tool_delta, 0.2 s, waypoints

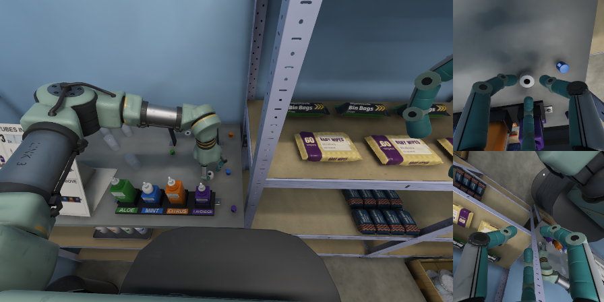R 227 128 117, 0 100 0, -100 0 -5, 45, tips 0 -31 147, 26 15 146, -26 15 146. L -62 550 376, 0 100 0, 95 0 30, 43, tips 0 30 147, 26 -15 147, -25 -14 147. Base. Camera 1442, 0 76 65, 100 0 0

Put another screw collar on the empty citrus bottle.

R500500500500500500501i500500500m500500500 L503498504500500500498t500499500i498501500m501501500 B500500500
